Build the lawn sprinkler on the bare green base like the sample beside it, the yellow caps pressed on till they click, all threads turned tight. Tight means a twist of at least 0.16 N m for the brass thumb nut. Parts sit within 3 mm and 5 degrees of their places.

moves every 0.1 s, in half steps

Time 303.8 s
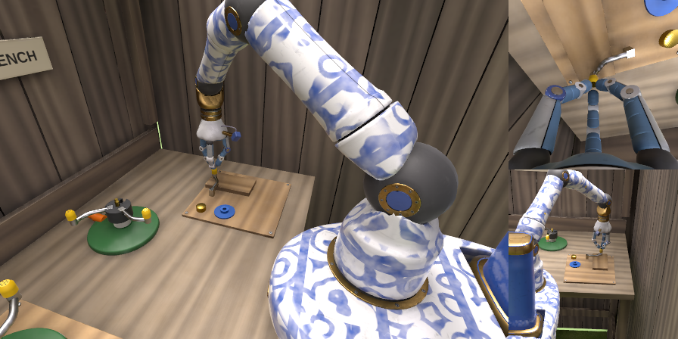C531 R470607436500600500409500458007t500490647i511506647m491505647e498502372

R500504500t500505500i495498500m505497500
R500504500t500505500i495498500m505497500
R500508500t500504500i495498500
R500512500t500503499i497498499m504497498
R501514498t500505497i494496496m507496496
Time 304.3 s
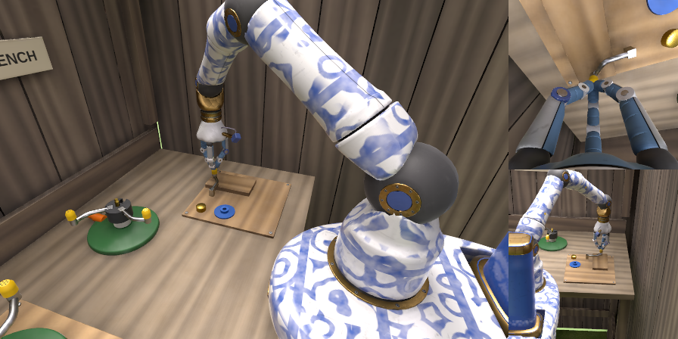C531 R469608436500600501409500458000t500493648i508504648m494504648e498503373

R501520498t500507496i491495495m510494494
R503524500
R503526500
hold
hold
R503514500t500505497i493497496m508496496
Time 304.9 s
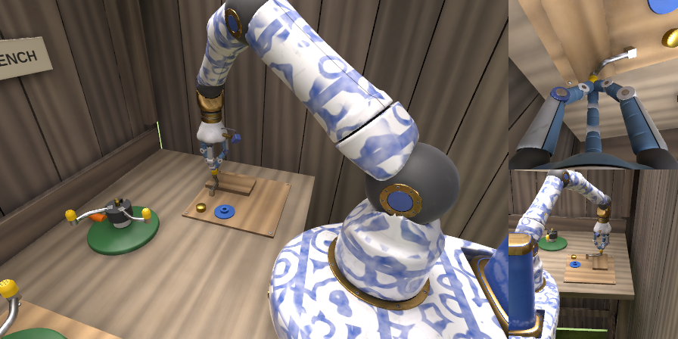C531 R469609436499600501409500458000t500493647i508504647m494503647e498503373

R503504500t500496499i501501498m499501498
R503498500t500487499i509506499m490506499
R501492498t500484500i512508500m486508500
Ri511507501
R500496500
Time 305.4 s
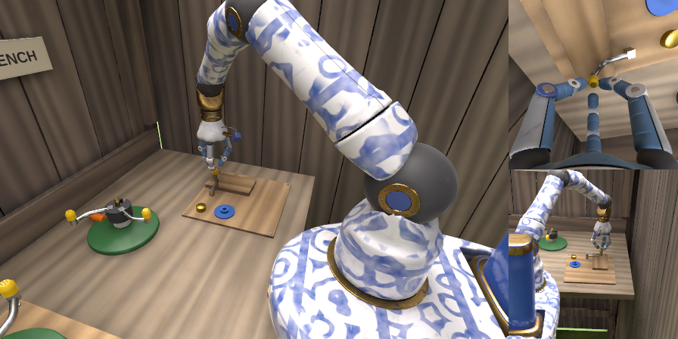C531 R470608435500600500409500458026t500478646i517510646m483510647e498502373

Rm497502500
hold
hold
hold
R500514500t500505500i496497500m504498500
R500526500
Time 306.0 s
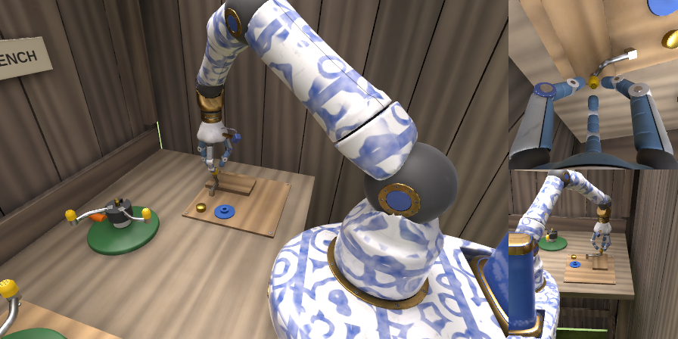C531 R470610436500600500409500458027t500479647i519511647m481511647e498503373

R500528500t500505500i496497500m504497500
R500520500t500505500i496498500m505497500
R501512498t500505500i496498500
Rt500505500i496498500m505497500
R500500500t500503500i495497500m505497500
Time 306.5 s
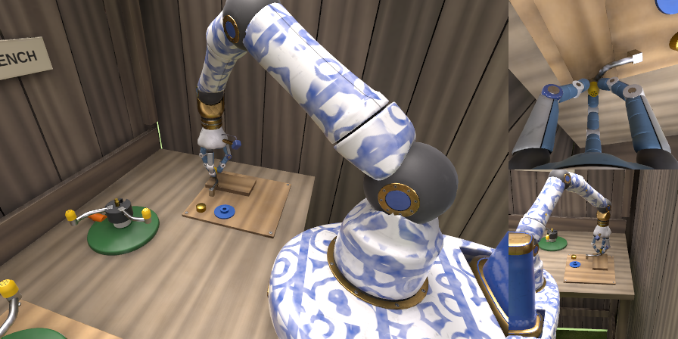C531 R470614435500600500409500458016t500485647i514508647m486508647e497505374

Ri498499498m503498498
Rt500505497i493496496m507496496
Rt500508496i490494494m510494494
hold
Rm509495495
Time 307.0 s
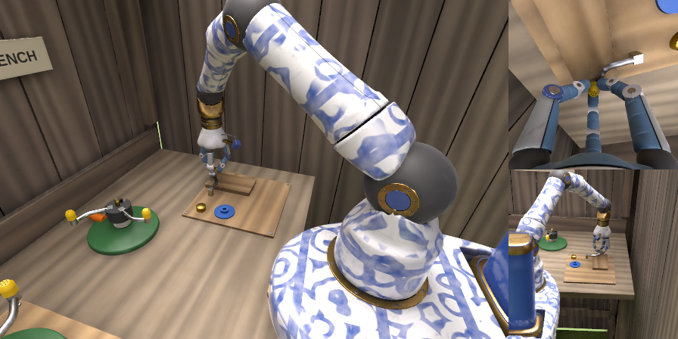C531 R470614435500600500409500458013t500486646i513507646m487507647e497505374

R500494500i491495495
R498484499
R488472493
R473464483
R451460471500498500500
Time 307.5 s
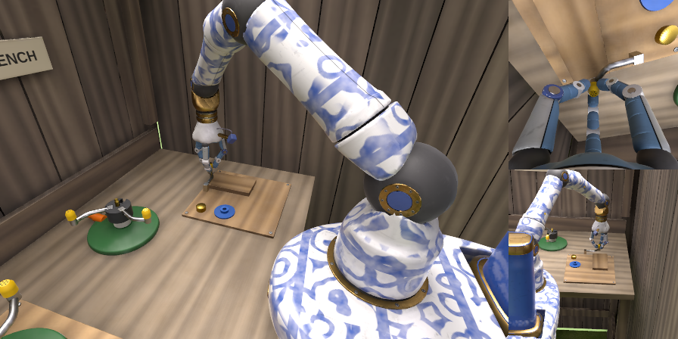C531 R466607433500600500409500458013t500486646i513507646m488507646e497503372

R433462459498496499500
R419464450497494500500
R413466448497492500500e474506466
R413468448497492500500e471512466
R412470447497494500500
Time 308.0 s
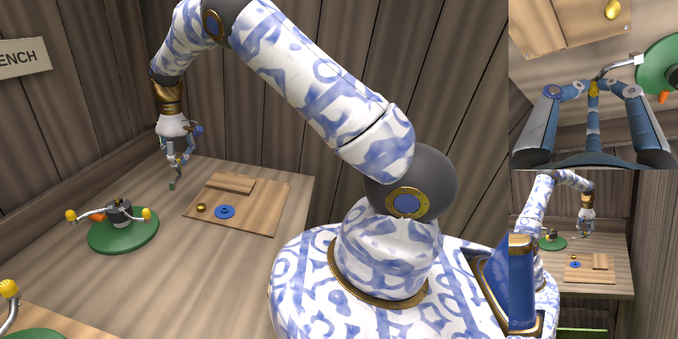C531 R443598419500600498412500452013t500486646i513507646m488507646e491503363

R413470448499494502500
R413470448499492502500
R416476448497494500500
R421482452497496500500
R439496464499496502500
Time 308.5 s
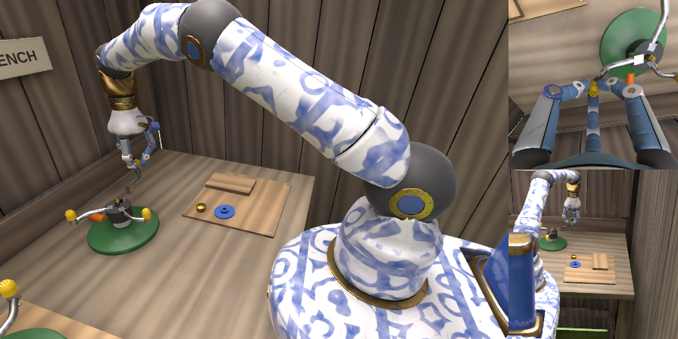C531 R421592405501600497415499447013t500486646i513507646m488507646e484510358

R462512477
R483516489
hold
R500502500
hold
hold
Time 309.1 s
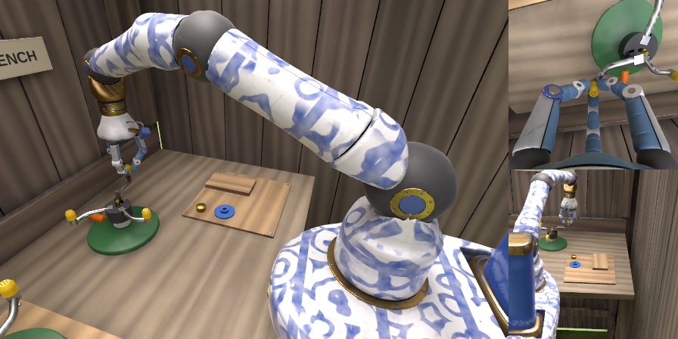C531 R417594403500600497415498447013t500486646i513507646m488507646e481514358

hold
hold
R498500499504500498500
R497500497509498495500
R495502496511498493500
R497502497507498495500
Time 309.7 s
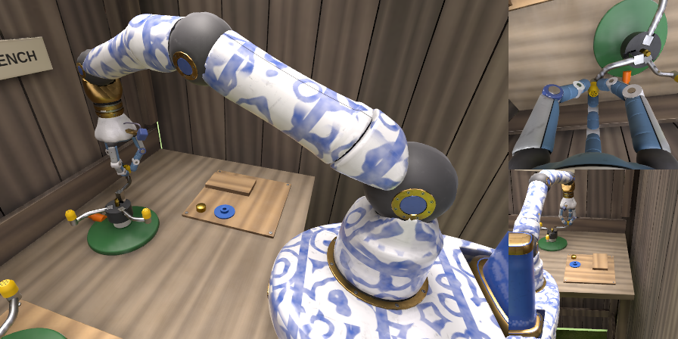C531 R417594403503600502416504446013t500486646i513507646m488507646e480515356

R497502500503498497500
R499504502
R500508500
R501510498
R501508498
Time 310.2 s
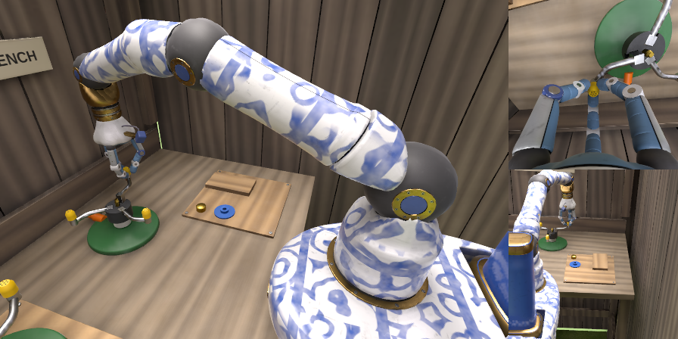C531 R417596403504600503416505445013t500486646i513507646m488507646e479516355

R500506500
hold
hold
hold
R502500501
hold
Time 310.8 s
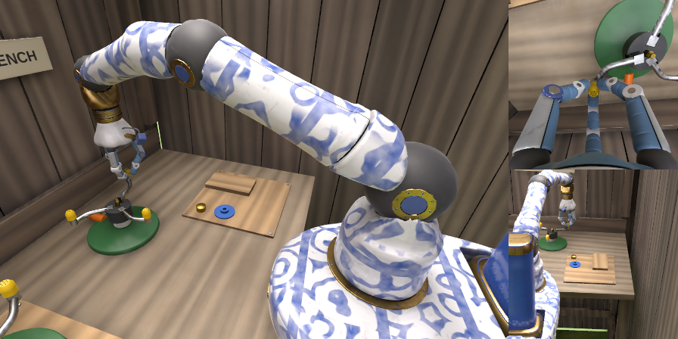C531 R417597403504600503416505445013t500486646i513507646m488507646e479517355

hold
hold
R501504498507502501500
R501510498513504500500
R501516496511502499500
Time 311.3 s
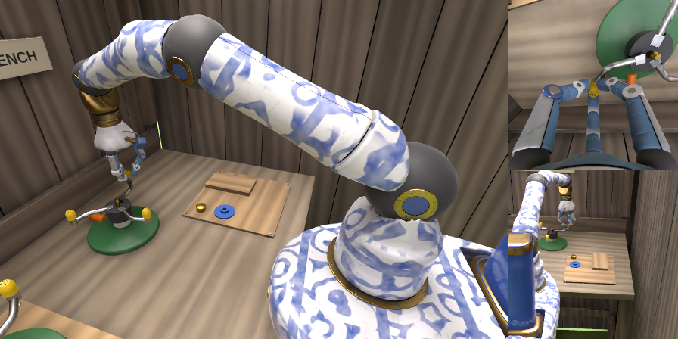C531 R417598403504600509416508447013t500486646i513507646m488507646e479515353

R501520498508502499500
R502516501
R502510501t500508496i492495496
R503504500500504500500
R506502499500508500500
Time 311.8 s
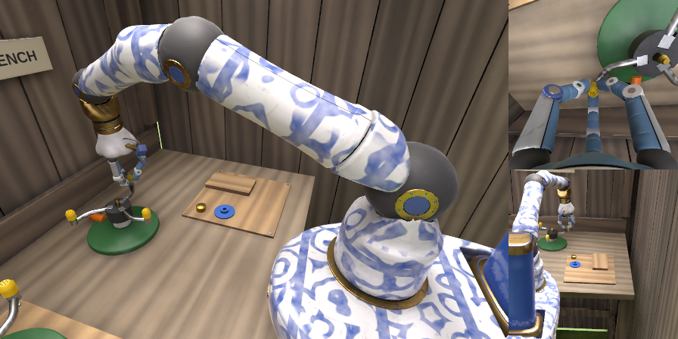C531 R417602403505599511414510450013t500486646i513507646m487507646e478516351

R511500499500512500500
R516500500500516500500
R514500498502518501500
R511500499502516501500
R508500499500510500500
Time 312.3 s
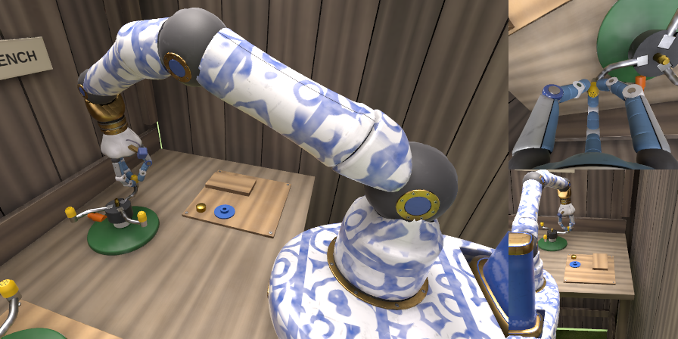C531 R421602403506599511408509462013t500486646i513507646m487507646e479513350

R506500499498506499500
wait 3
R500498500t500504498i496497498m504497498
Rt500501500i499500500m501500500
R500498500t500499500i501500500m499501500
R500496500t500498500i501501500m499501500
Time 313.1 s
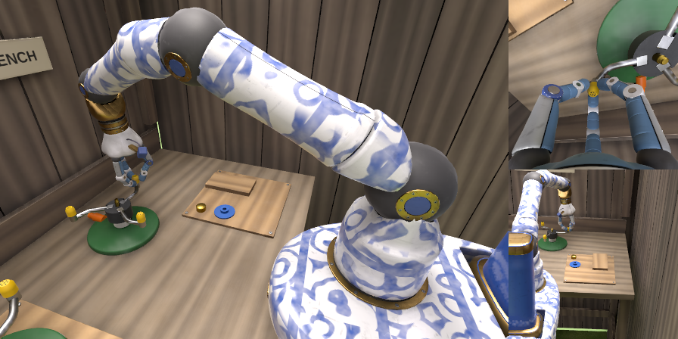C531 R421601403506599510407510464016t500485647i514508646m486508647e479513350

Rt500498499i502501499m498501499
R500492500t500497500i502501500m498501500
R500482500t500492500i508505500m493504500
R503472500t500487500i512507501m489507500
R517458498t500488500m490506500
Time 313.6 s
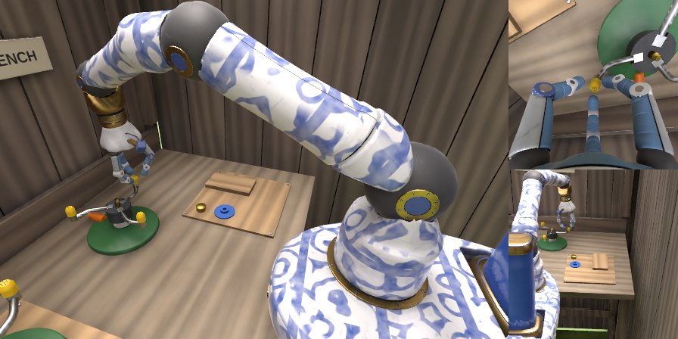C531 R422597403506599510407510464036t500474646i523513646m478513647e480511350

R537452496500498500500e524452480
R566474494497490500500e536438478
R590506490494484501500e545434485
R600524491493482502500e549438493
R601528489493482502500
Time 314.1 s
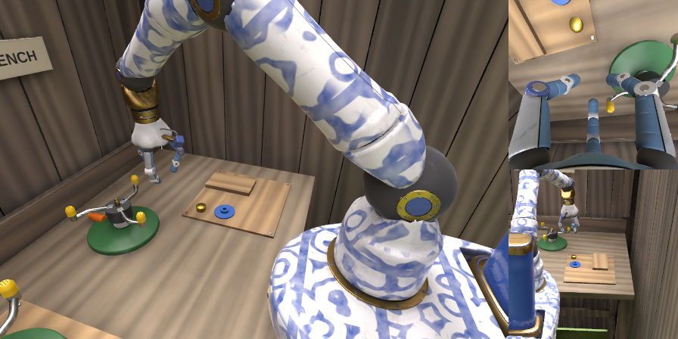C531 R443595401503600507412506453046t500469647i527515647m474515647e490495346

R601528489493482502500
R601526489493482502500
R601526489493482499500
R598528489493482499500
R593530490494486501500
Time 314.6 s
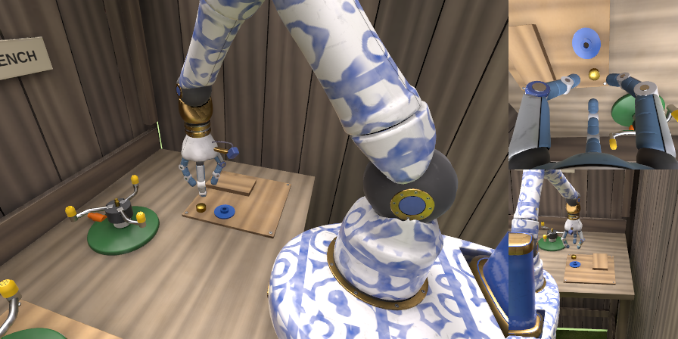C531 R470603398500600502421501438046t500469647i527515647m474515647e504484349

R583530490496490502500
R556530494
R527528499
R510518500
R503506500
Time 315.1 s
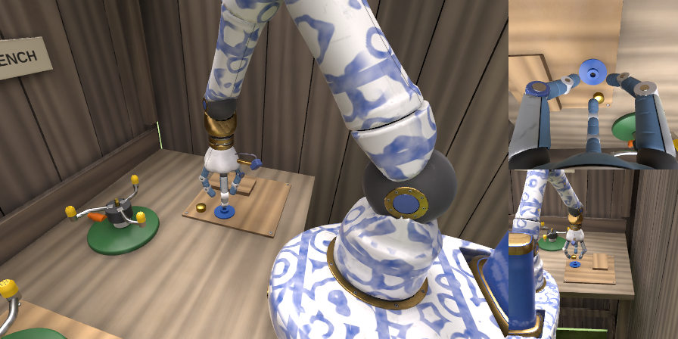C531 R481610397500600501423500436046t500469647i527515647m474515647e508483354

hold
hold
hold
R503514500t500505500i495497500m504497500
R503530500
R503540500498500499500t500505500i495497500m505497500e478522518
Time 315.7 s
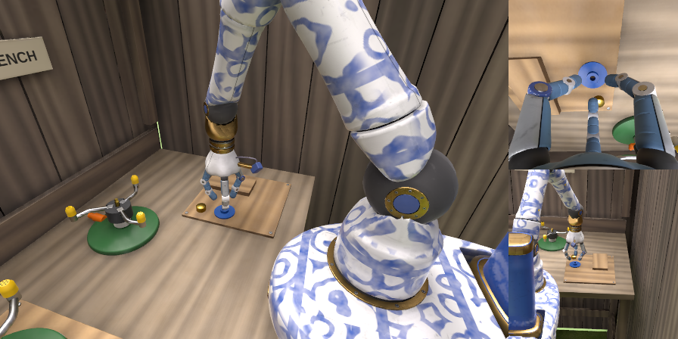C531 R481613397500600501423500436040t500473647i524514647m476514647e506485355

R503540500t500505500i495497500m505498500e478524518
R500532500t500505500i495497500m505498500e485518516
R500522500t500505500i495497500m505497500e491512511
R502512501t500505500i495497500m505497500e495506506
Rt500505500i495497500m505497500e499502502
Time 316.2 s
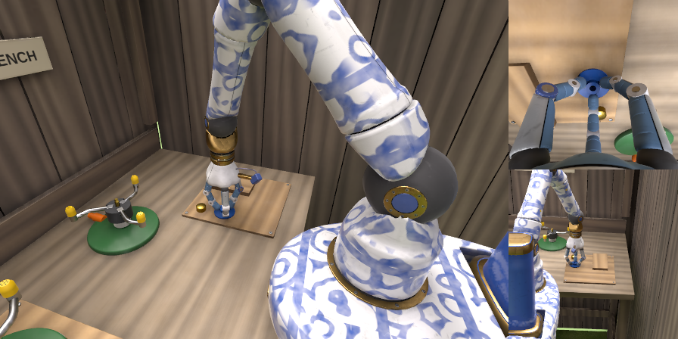C531 R481620397500600500423500436024t500480647i517510647m483510647e502489358

Rt500505500i495498500m504497500
Rt500505500i495498500m500499500
Rt500502499i497499499m503498499
Rt500505497i494496496m507495496
Rt500507496i490493494m512493494
Rt500508496m512493494
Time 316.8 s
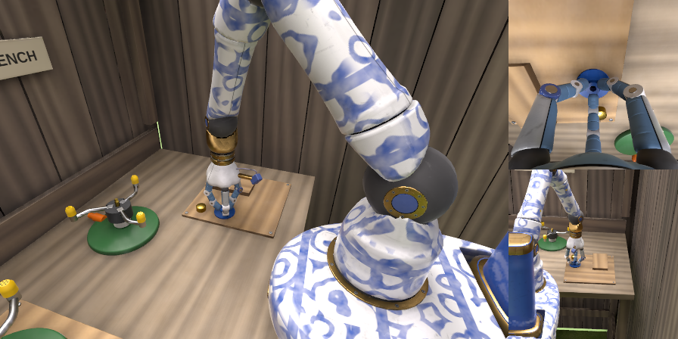C531 R481620397500600500423500436018t500483646i514508646m485509646e503489358

R501500498
R498488499i490494495
R491474498
R471458492500496500500
R446448484500490500500
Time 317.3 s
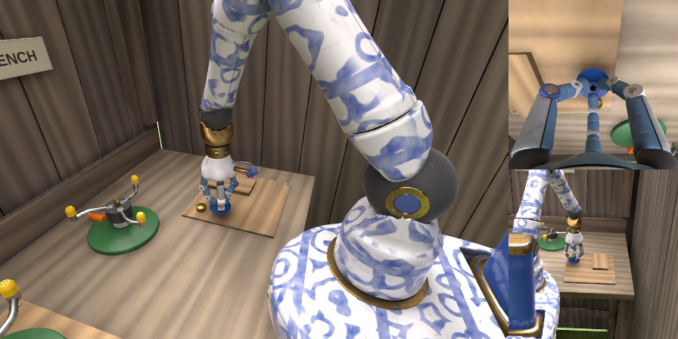C531 R477613395500600500425500434017t500483646i514508646m486508646e504487355

R424450480500484500500
R411458477500480500500
R403462473500478500500
R400464474500476500500
R402466475499476502500e469518481
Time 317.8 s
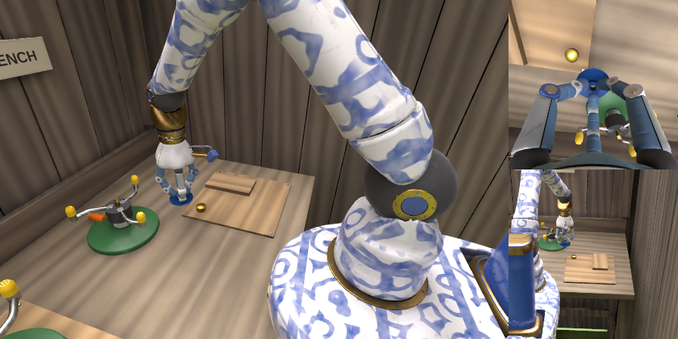C531 R452602389501600500439500421017t500483646i514508646m486508646e499487347

R403466473499476502500
R403466473502476501500
R403466473502478501500
R406470476499482502500
R415478478499488502500
